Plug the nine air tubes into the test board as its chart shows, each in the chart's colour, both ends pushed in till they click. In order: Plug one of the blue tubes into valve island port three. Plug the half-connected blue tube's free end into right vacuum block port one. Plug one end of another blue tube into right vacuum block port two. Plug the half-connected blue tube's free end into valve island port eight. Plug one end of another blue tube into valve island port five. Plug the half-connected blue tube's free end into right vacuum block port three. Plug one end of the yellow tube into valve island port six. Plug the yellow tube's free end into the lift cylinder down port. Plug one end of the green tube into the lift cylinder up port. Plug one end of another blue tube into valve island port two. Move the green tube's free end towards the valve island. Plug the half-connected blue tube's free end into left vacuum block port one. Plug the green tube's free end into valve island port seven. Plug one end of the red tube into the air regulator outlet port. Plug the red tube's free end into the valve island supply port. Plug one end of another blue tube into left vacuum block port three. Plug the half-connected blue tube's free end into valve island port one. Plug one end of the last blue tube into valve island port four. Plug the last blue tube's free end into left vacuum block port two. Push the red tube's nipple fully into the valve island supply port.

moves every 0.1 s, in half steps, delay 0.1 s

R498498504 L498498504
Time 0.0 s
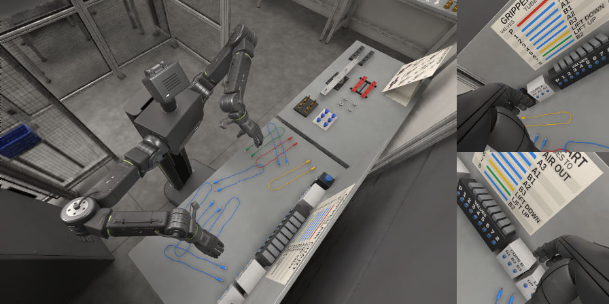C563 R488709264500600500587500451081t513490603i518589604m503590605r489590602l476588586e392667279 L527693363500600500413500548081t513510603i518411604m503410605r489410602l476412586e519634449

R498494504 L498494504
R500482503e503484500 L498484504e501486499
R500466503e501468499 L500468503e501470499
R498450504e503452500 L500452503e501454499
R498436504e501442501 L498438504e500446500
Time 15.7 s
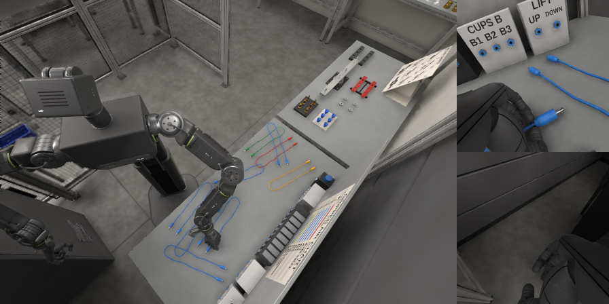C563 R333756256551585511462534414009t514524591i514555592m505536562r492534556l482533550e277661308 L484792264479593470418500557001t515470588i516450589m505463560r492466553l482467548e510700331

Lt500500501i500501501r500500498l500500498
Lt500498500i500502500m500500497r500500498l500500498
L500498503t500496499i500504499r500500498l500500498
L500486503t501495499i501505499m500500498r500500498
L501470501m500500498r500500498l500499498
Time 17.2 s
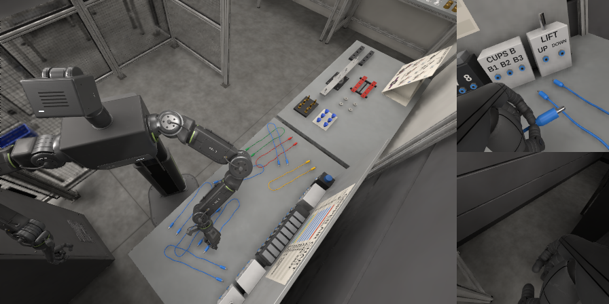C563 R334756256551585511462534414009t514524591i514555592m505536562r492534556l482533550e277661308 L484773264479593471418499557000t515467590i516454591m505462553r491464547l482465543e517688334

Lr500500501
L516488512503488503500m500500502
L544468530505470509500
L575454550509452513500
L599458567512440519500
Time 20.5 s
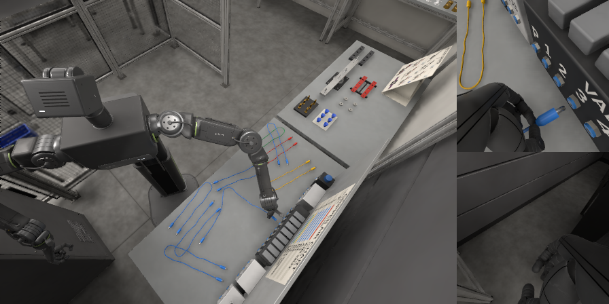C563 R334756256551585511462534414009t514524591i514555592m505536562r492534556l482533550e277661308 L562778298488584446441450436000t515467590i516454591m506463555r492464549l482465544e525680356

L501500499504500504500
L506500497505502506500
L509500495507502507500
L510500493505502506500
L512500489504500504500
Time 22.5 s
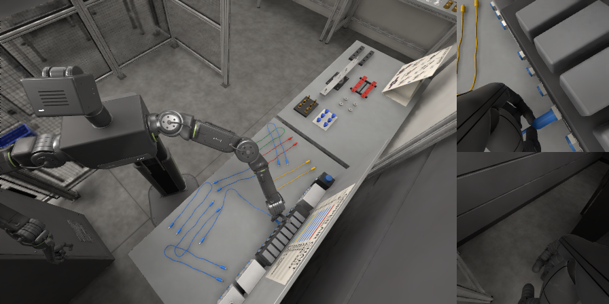C563 R333756256551585511462534414009t514524591i514555592m505536562r492534556l482533550e277661308 L567778294484585450443451434000t511467590i516453592m506463553r492464547l482465543e523685348

L494496505t503510502i499492500m500499507r500502505l500501504
L492486515t502510502i498493500m500500505
L487474525500502500500t500505500m500501504l500500501
L476460530500510497500i499499500r500500502l500500501
L462452526503518494500l500500501
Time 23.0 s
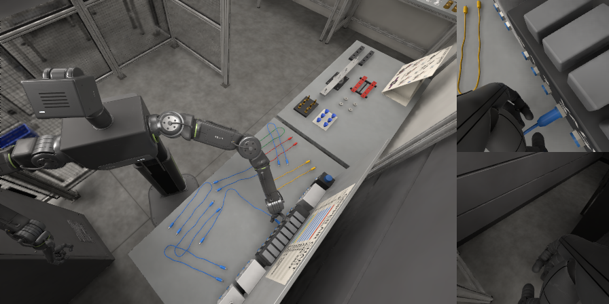C563 R334756256551585511462534414009t514524591i514555592m505536562r492534556l482533550e277661308 L565775295483585450443451434011t514477591i514444591m506463562r492466552l482467548e524682351

L438446515505530490500i500501500r500500502l500500501
L412446501506542486500l500500501
L387454486505552482500r500500501
L370466475504558480500
L360476468502560479500l501501501
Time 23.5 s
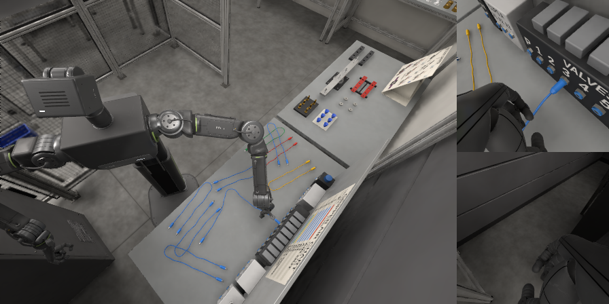C563 R334756256551585511462534414009t514524591i514555592m505536562r492534556l482533550e277661308 L550766297480589459424459450010t514477590i514445591m506463562r492466555l482467549e527674363

L355486462501562477500e499502484
L355494462500562479500e499506469
L355500459497562479500
L358506459495562480500
L358512459494562478500
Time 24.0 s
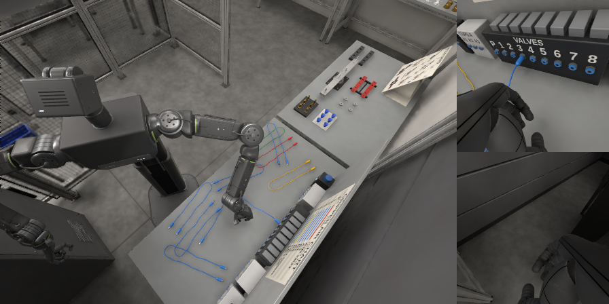C563 R334756256551585511462534414009t514524591i514555592m505536562r492534556l482533550e277661308 L521764290479592468404474488010t514477590i514445591m506463562r492466555l482468550e527674360

L358522459493562480500
L360530459490562480500e477548424
L366542459488562481500e470552419
L372556462487562482500e463558420
L386572466485560484500
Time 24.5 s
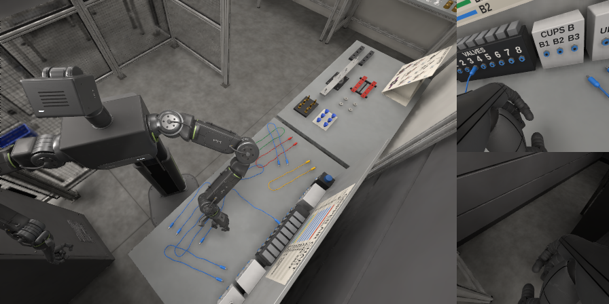C563 R334756256551585511462534414009t514524591i514555592m505536562r492534556l482533550e277661308 L493770281480594473406489531010t514477590i514445591m506463562r492466555l482468550e523683347

L405582473485556484500
L437564484488540489500
hold
L490514501
hold
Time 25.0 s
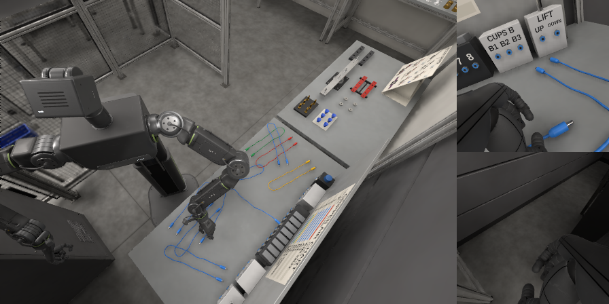C563 R333756256551585511462534414009t514524591i514555592m505536562r492534556l482533550e277661308 L477782276479594471419500558010t514477590i514445591m506463562r492466555l482468550e515695336

L501500501500502500500
hold
hold
hold
L497516497500496500500t500499500
L495532491t501497499i501503499m500500499
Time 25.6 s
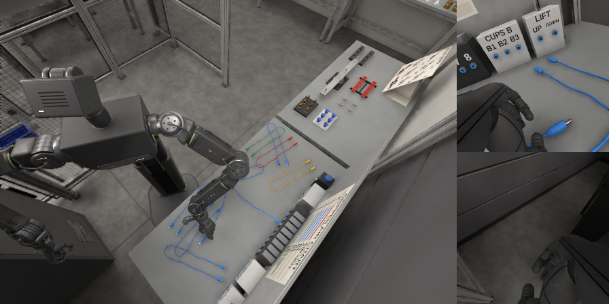C563 R334756256551585511462534414009t514524591i514555592m505536562r492534556l482533550e277661308 L477783276479594472420500559010t514477590i514445591m506463562r492466555l482468550e515695336

L495540491499494501500t500498500i500502500m499500500
L495538494t500499500i500501500
L497534497t500496499i500504499m500500499r500500499l500499499
L497530500t500501500i500500501m500500501r500500501l500499500e486526502
Lt500498499i500503499m500500499r500501500e491518505
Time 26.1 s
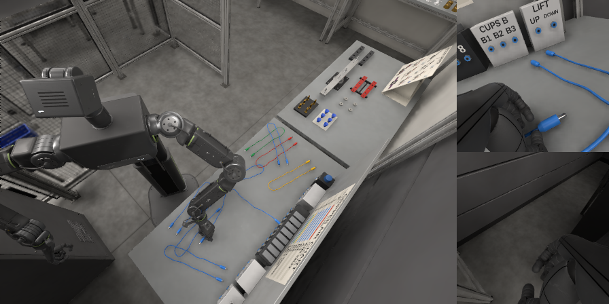C563 R334756256551585511462534414009t514524591i514555592m505536562r492534556l482533550e277661308 L476790274479593471418500557006t514474590i515447591m505463562r492466555l482467550e512700334

L500510503t500500501i500499501m500500501r500500501l500500501
Lt500499500i500502499
Lt501496499i501505498m500500498r500500498l500500498
Lt501494498i501507497
Li501506498m500500497
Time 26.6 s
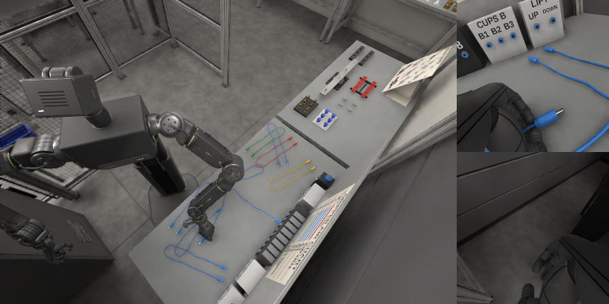C563 R333756256551585511462534414009t514524591i514555592m505536562r492534556l482533550e277661308 L476792274480593471418500557003t515472589i515450590m505464562r492466555l482467550e511702335

Lt500495499i501505499m500500497r500500498l501500498
L503498503t500496499r500500498
L503486503t500495499i501504499m500500497r500500498l501500498
L501470501t500494498i501505498r500500498l500500498
L501444501t500496499i500503499m500500497r500500498
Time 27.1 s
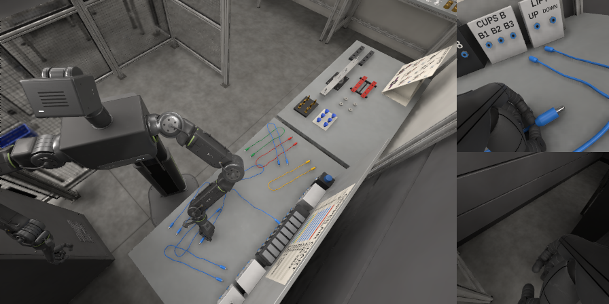C563 R333756256551585511462534414009t514524591i514555592m505536562r492534556l482533550e277661308 L476792274480593471418500557000t515468589i516455590m505464557r492466552l483467547e511702335

L501424501t500499500i500502500r500500498l500500498
L500410503t500498500m500499499e529452511
L500410503t500497499i500504499m500499499r499499499l500499499
L500432503t500495498i500505498r499499499l500499499
Lt500494497i501506497m500499499
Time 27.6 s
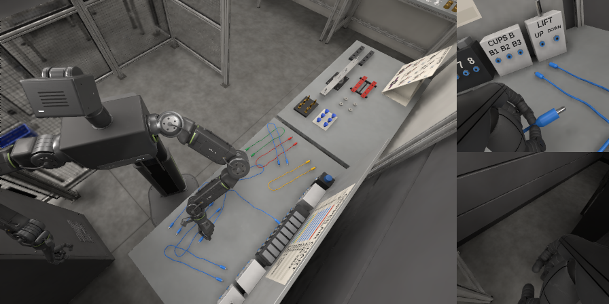C563 R334756256551585511462534414009t514524591i514555592m505536562r492534556l482533550e277661308 L476777274480593470418500557000t515468590i516455591m505463554r492466549l482466544e516694337

Lt500493497i501506497r500499499l500499499
Lt500495498i501504498r500499499
Lt500497499i500503499
Lm500501501r500499500
Ll500501501
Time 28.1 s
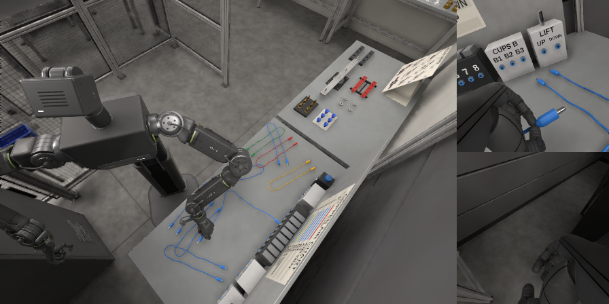C563 R334756256551585511462534414009t514524591i514555592m505536562r492534556l482533550e277661308 L476773274480593471418500557000t515468590i516455591m505462553r492465548l482465543e517692338

Lt500496498r500500501
L503500503m500500501
hold
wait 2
L513480499505482509500
L524462494512462519500
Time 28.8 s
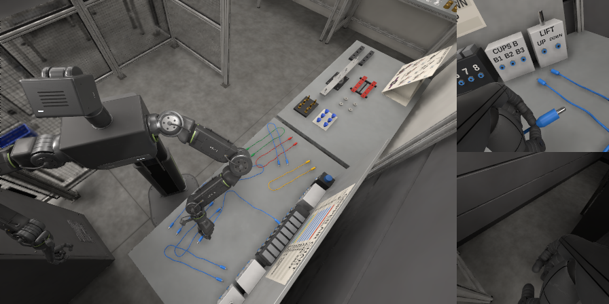C563 R334756256551585511462534414009t514524591i514555592m505536562r492534556l482533550e277661308 L476773274479593471418500557000t515468590i516455591m505463554r492465549l482466544e517692338

L543454488516444526500
L556460484517438531500i501504498e514466501
L569472481515434535500t500495498i501505498
L576486480512434537500t500494497i501505497m500499499r500499499l500499499
L579498477508432539500t500493497i501506497
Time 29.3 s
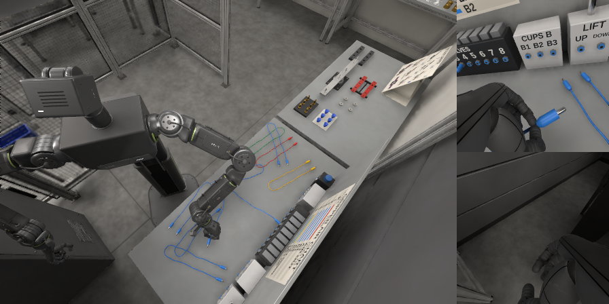C563 R334756256551585511462534414009t514524591i514555592m505536562r492534556l482533550e277661308 L488766271471591470404475515000t515468591i516455591m505463554r492465548l482466544e520686340

L579506477505432538500t501492496i502507496
L578512476502434538500t501491495i502508495m500500499r500500499
L576518477497434538500
L575524475494434538500
L572528475490432536500e496510496
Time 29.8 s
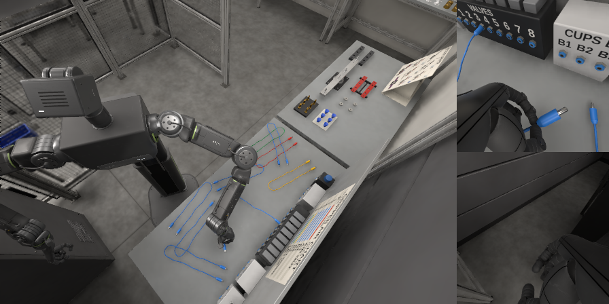C563 R334756256551585511462534414009t514524591i514555592m505536562r492534556l482533550e277661308 L502768266465583458416452475000t516468591i518455591m505462553r492464547l481465543e521686341

L565532474488436535500
L558534475487440531500
L551532476487452525500
L542528475489462518500
L538524474494476511500
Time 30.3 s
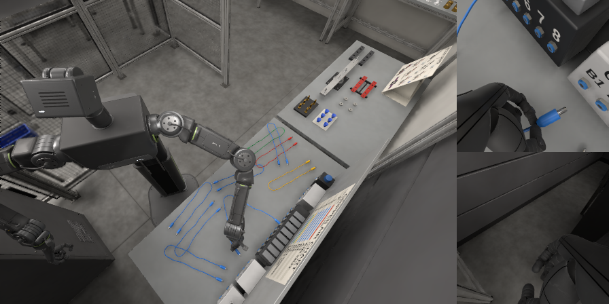C563 R334756256551585511462534414009t514524591i514555592m505536562r492534556l482533550e277661308 L514774259469572438445433450000t516468591i517455591m505462553r492464547l481465543e519689340

L535518473
L524512481499494501500
L513506491
Lt500493496i500507496
Lt500495498i499504498
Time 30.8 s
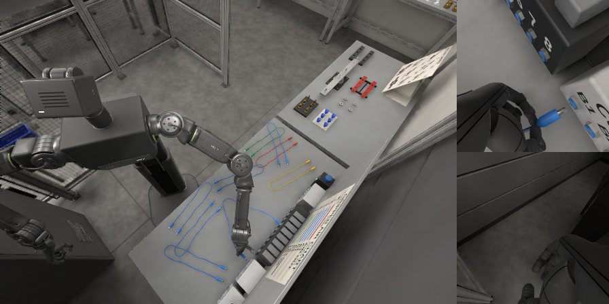C563 R334756256551585511462534414009t514524591i514555592m505536562r492534556l482533550e277661308 L520777255471569434452430447000t516468591i518455591m505462553r492464547l481465543e516693336

Lt500496498m500500501
Lr500500501l501500501
Lt500496498
Lm500500501
L501500499503500503500l500501501
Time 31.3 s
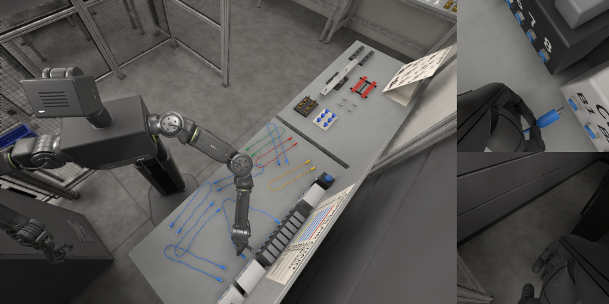C563 R334756256551585511462534414009t514524591i514555592m505536562r492534556l482533550e277661308 L520777255472569434452430447000t515468591i516455592m505462554r492464548l482465544e516693336

L504500496503502506500
L507500493503502506500
L509500492
L510498491503500503500
L513498488
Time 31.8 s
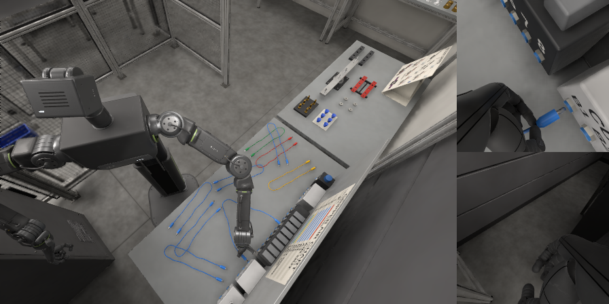C563 R334756256551585511462534414009t514524591i514555592m505536562r492534556l482533550e277661308 L521778253469569435454429447000t515468591i516455592m505462554r492464548l482466544e515693334

L515498487
L516498485
L519498483499500499500t501495497i501505497
L521500481t501494497i501506497m500500499l500499499
Lt502493496i501507496r500500499
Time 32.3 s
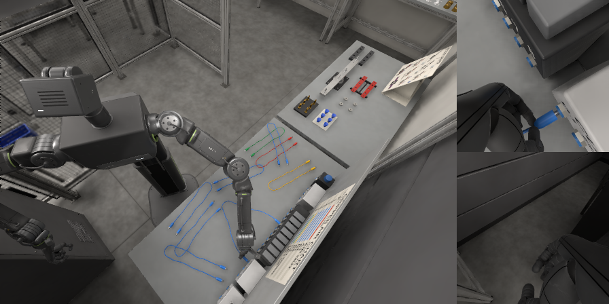C563 R333756256551585511462534414009t514524591i514555592m505536562r492534556l482533550e277661308 L523778251469570436454430446000t512468591i516454592m505462554r492464548l482466544e513694331

Lt504492496i502508496
Lt505491496i502510495
L512498492l500500499
hold
Lt506491495i501511493
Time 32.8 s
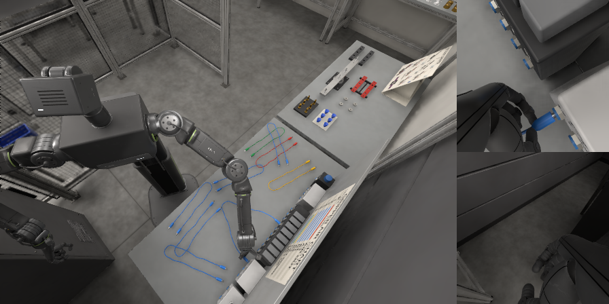C563 R333756256551585511462534414009t514524591i514555592m505536562r492534556l482533550e277661308 L524778250469570435454430446000t510467590i517454593m505462553r492464547l481465543e512695330

L507498493t506486492i502515490l501500500
L507496493t507484490i503517488
L510496493
L510494493
hold
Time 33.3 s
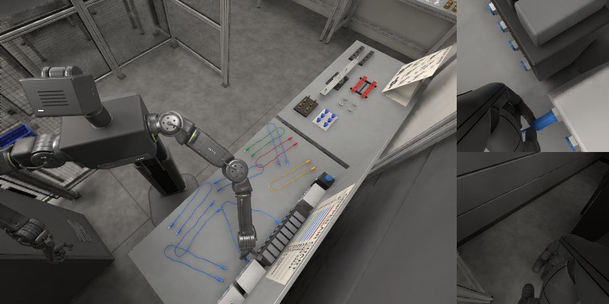C563 R333756256551585511462534414009t514524591i514555592m505536562r492534556l482533550e277661308 L524778250469570436454430446000t510467590i516454592m505462553r492464547l482465543e512695329

hold
L506496497t507485491i504516489
L501496501t506492495i502509493m500500502r500500501l500501501
L500494506t505503500i500498498m500501505r500502506l501502505
L497492511t504509500i499491499m500500505r500502507l500501504
L498486521t504510501i498491500m500500505l500501503
L496478531500504500500t503508501i499492501m500500505r500500503
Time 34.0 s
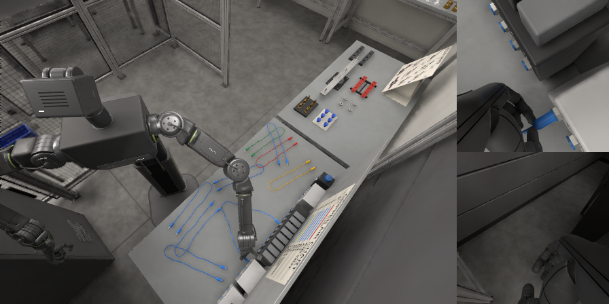C563 R334756256551585511462534414009t514524591i514555592m505536562r492534556l482533550e277661308 L524777250469570435454430446001t512470590i516451591m505463557r492466552l482467547e513694331

L494462541496508501500t501503500i499498500l500500501
L489446548491516502500l500500501e539460561
L485434554487526504500i500501500l500500501e543450574
L477430561483534505500l500500501
L471432569480540507500l500500502
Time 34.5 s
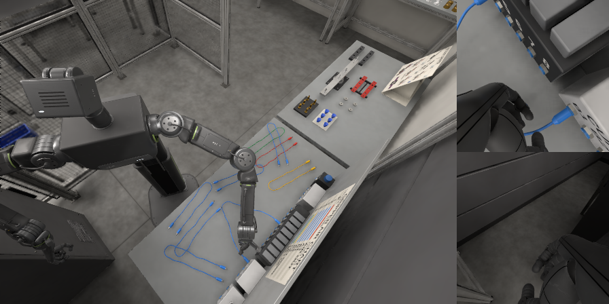C563 R334756256551585511462534414009t514524591i514555592m505536562r492534556l482533550e277661308 L523769258464567435450428452010t515477590i514444592m505463562r492466555l482467548e520688341

L465440578478544509500
L463448585480546510500
L462456589480546510500
L461466594480546513500
L460476596480546513500
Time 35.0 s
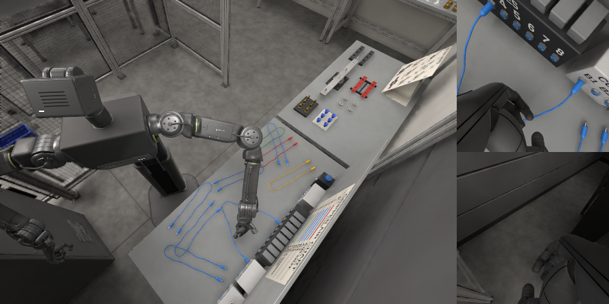C563 R334756256551585511462534414009t514524591i514555592m505536562r492534556l482533550e277661308 L516757273443556440444420478010t515477590i514444592m505463562r492466555l482467550e526678361

L460486599481546515500
L458494597482546516500
L461510594484546518500
L466520585484542518500
L477520561487530512500
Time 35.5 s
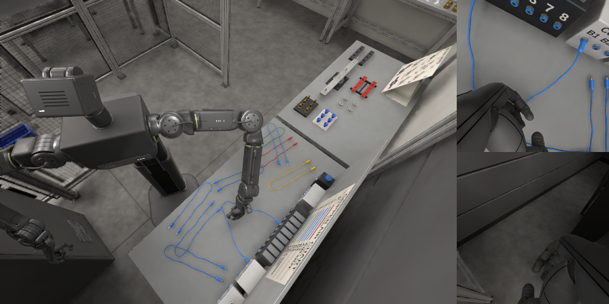C563 R334756256551585511462534414009t514524591i514555592m505536562r492534556l482533550e277661308 L507754293421543456450414506010t515477590i514444592m505463562r492466555l482467550e526671375

hold
hold
hold
hold
hold
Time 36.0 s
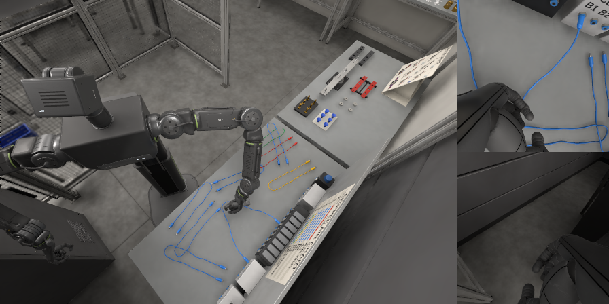C563 R334756256551585511462534414009t514524591i514555592m505536562r492534556l482533550e277661308 L504757301414536464456412517010t515477590i514444592m505463562r492466555l482467550e526671377

B500502503
B500507510
B500514522
B500522534
B499529544
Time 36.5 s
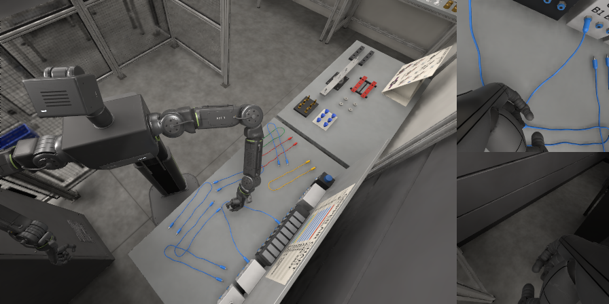C563 R339756254551585513465534413009t514524591i514555592m505536562r492534556l482533550e282661305 L507756305415537461455412516010t515477590i514444592m505463562r492466555l482467550e528671382

B498536553
B498541562
B498545568
B497548573
B497550577
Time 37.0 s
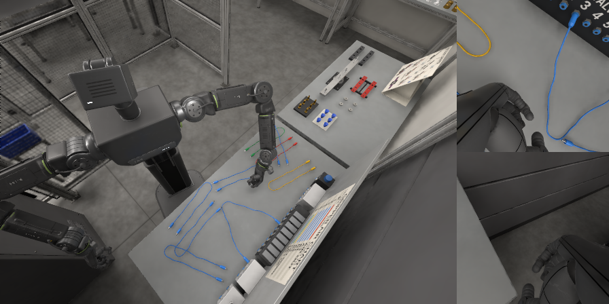C563 R383756253547585523484534407009t514524591i514555592m505536562r492534556l482533550e315661290 L537757337425536445453412506010t515477590i514444592m505463562r492466555l482467550e540671417

B497551579
B497551578
B497550576
B497547572
B498544566
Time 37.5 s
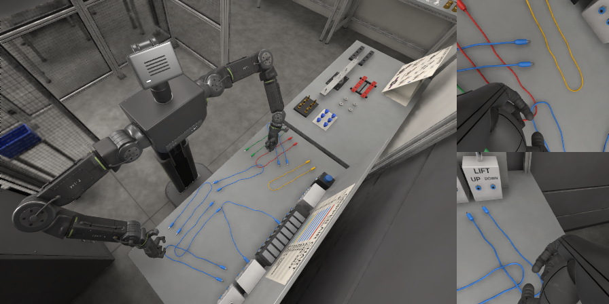C563 R441756266538585536511534407009t514524591i514555592m505536562r492534556l482533550e365661281 L564757391444536425453412492010t515477590i514444592m505463562r492466555l482467550e544670468

B498539559
B499533550
B499526540
B500519529
B500512518
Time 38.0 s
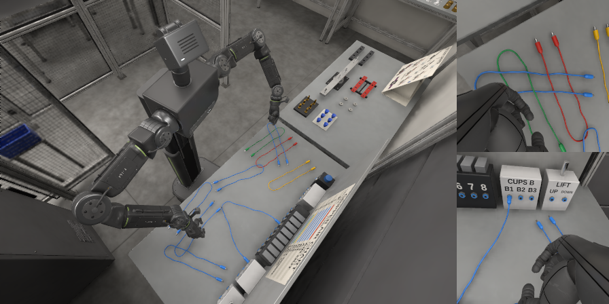C563 R479756285530585543530534411009t514524591i514555592m505536562r492534556l482533550e401661284 L573757433461536415456412483010t515477590i514444592m505463562r492466555l482467550e537670504

hold
hold
R496498493500502500500 B500500500
R500482467494512500500
R504468439489522499500
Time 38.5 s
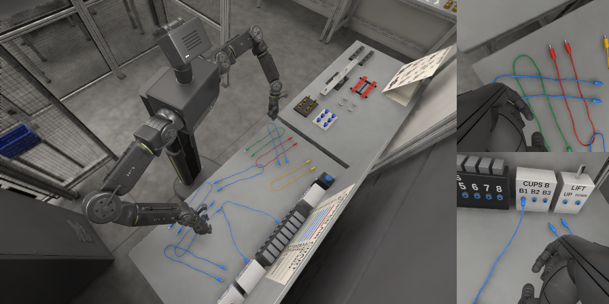C563 R484756288529585544533534412009t514524591i514555592m505536562r492534556l482533550e407661285 L573757439464536414456412481010t515477590i514444592m505463562r492466555l482467550e536671509

R506472411483530499500
R507488391483534499500
R506508381483536499500
R506524379482536500500
R507538380480536502500
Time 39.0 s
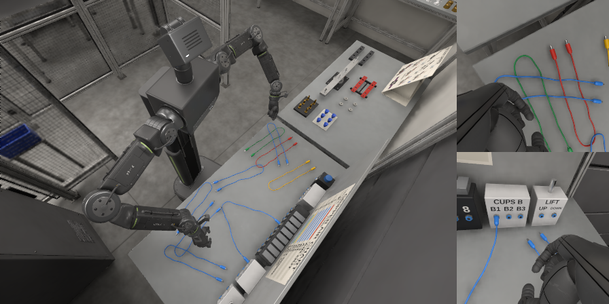C563 R485753270536589530516525405009t514524591i514555592m505536562r492534556l482533550e407661285 L574757440464536414457412481010t515477590i514444592m505463562r492466555l482467550e536671509

R507548386480538502500
R508556390481538503500
R507564394481538503500
R506576403481538506500
R506586411481538506500
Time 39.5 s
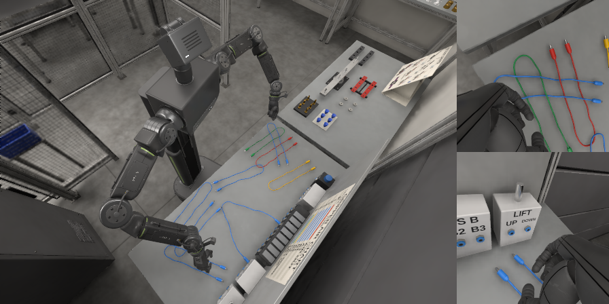C563 R487762246539592509491514401009t514524591i514555592m505536562r492534556l482533550e412677285 L574757439464536414457412481010t515477590i514444592m505463562r492466555l482467550e536671509

R505598425481538509500
R506600441483536508500
R503576465487526506500
R502544485
hold
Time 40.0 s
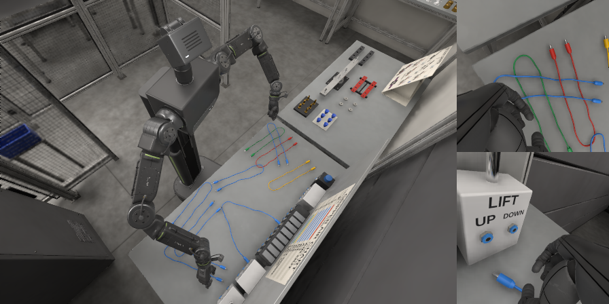C563 R489781230535593490467502406009t514524591i514555592m505536562r492534556l482533550e425699288 L574757439464536414457412481010t515477590i514444592m505463562r492466555l482467550e536671509

hold
hold
R497500500
R501508499t500501499i500499499
R510522499499502501500t501504498i501496498m500500499r500500499l501500499
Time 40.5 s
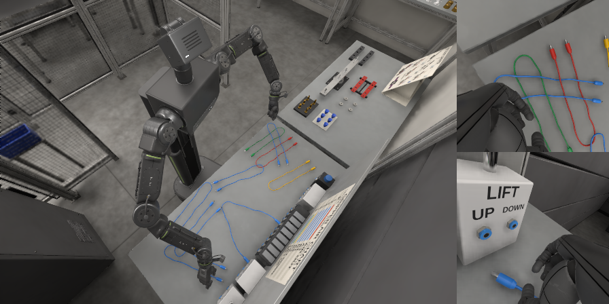C563 R489783229534593487464500407009t514524591i514555592m505536562r492534556l482533550e427702289 L573757439464536414457412481010t515477590i514444592m505463562r492466555l482467550e536671509

R514534498t500501500i500499500m500501500r500499500l501500500
R513538499t500503499i500497499m500501499r500500499l500500499
R508536500500502500500t500505499i501495498m500500498r500500497l500500498
R503532500t500507497i501492496m500500497
R500524500t500499501i500501501m500500502r500500501l500500501
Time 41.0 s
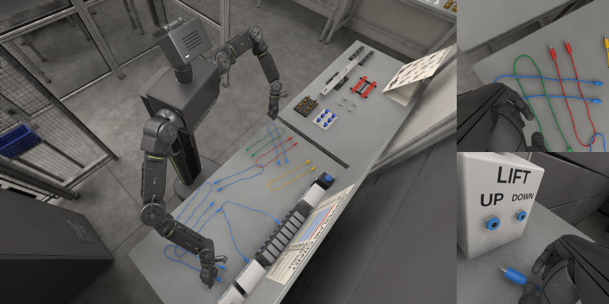C563 R491789229533594487463500407004t515528589i515551590m505537561r492534554l482533549e433707292 L574757439464536414457412481010t515477590i514444592m505463562r492466555l482467550e536671509

R499514501m500500502r500500502
hold
Rt500497502m500500501r500500501
Rt499497502i499502502
Rt499501502i499499502
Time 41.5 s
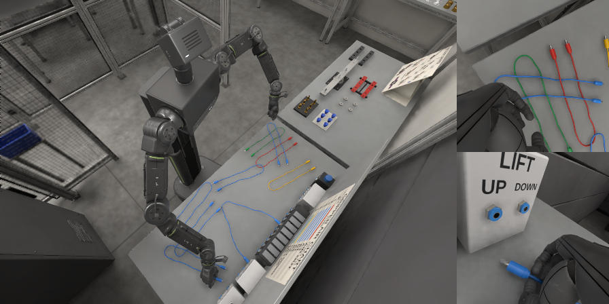C563 R491792229533593487463500407003t515528589i515551591m505536562r492534555l482533550e435709293 L574757440464536414457412481010t515477590i514444592m505463562r492466555l482467550e536671509

Rt499504501i500496501
hold
Rt500504500i501495500
Ri501495500
Rt500502500
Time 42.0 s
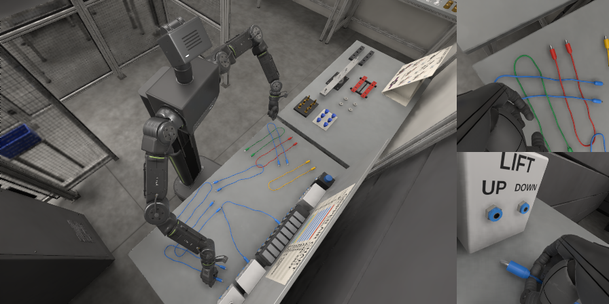C563 R491792229533593486463500407000t515532590i516547591m505536562r492534555l482533550e435708293 L574757440464536414457412481010t515477590i514444592m505463562r492466555l482467550e536671509

Rt499503501i500495500
hold
Rt500499500i500499500
Rt500503498i501495497r500500499
Rt501507496i502492495m500500498r500500497l501500498
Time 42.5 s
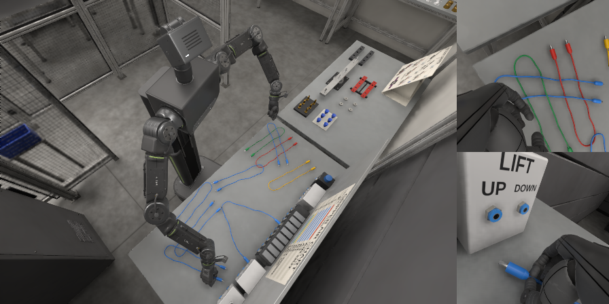C563 R491791229533593486463500407000t515532590i516545592m505536562r492534555l482533550e435708293 L574757440464536414457412481010t515477590i514444592m505463562r492466555l482467550e536671509

Rt501509496i502491495m500500497
R499502501
R500490500m500500497r500500498l501500498
R497474500m500500497r500500498e486480488
R497446500t500507496i501493496r500500498l500500498e473464479
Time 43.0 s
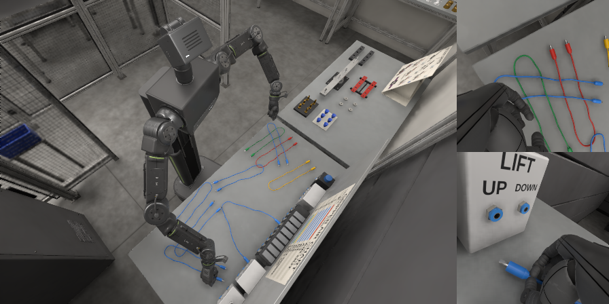C563 R491791229533594487463500407000t515533590i516544592m505536558r492534552l483533547e435708293 L574757439464536414457412481010t515477590i514444592m505463562r492466555l482467550e536671509

R497424500t500505498i501495498m500500497r500500498l500500498e463452474
R497410503t500504498i501496498r500500498e459446472
R499408501t500505498i501495497m500500498r500501498l500501498e463448477
R499430501500500500500t500506497i501494496m500501498e474460483
Rt500507497i501493496e486476491
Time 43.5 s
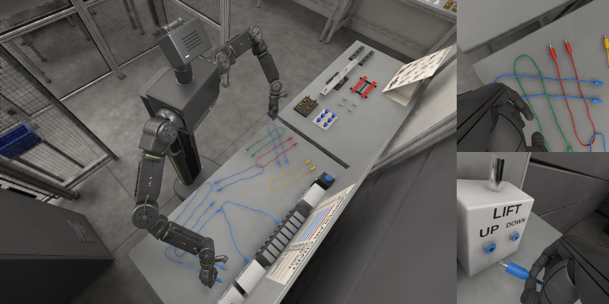C563 R491776229533593486463499407000t515532590i516544592m505536554r492534549l482533544e428699288 L573757439464536414457412481010t515477590i514444592m505463562r492466555l482467550e536671510

Rt501508496i502492495r500501499l500501499
Rt500505497i501495497m500501499
Rt500504498i501496498
Rm500500501r499501500
R502488511506506497500l500500501
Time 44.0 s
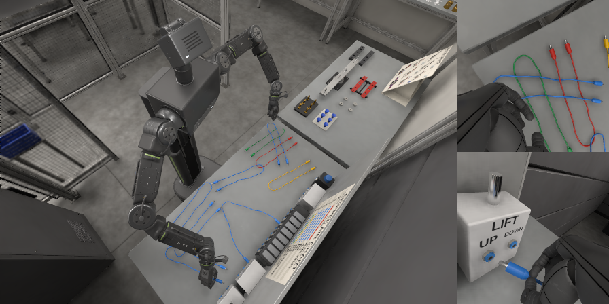C563 R491773229533593486463500407000t515532590i516544592m505538553r492535548l482535543e426696287 L574757439464536414457412481010t515477590i514444592m505463562r492466555l482467550e536671510

R513470529517514492500
R523460549527524489500m500500501
R533466567533530486500
R540482577536532483500t500505497i501495497
R545498583538532482500t500506497i501494496m500500499l500500499
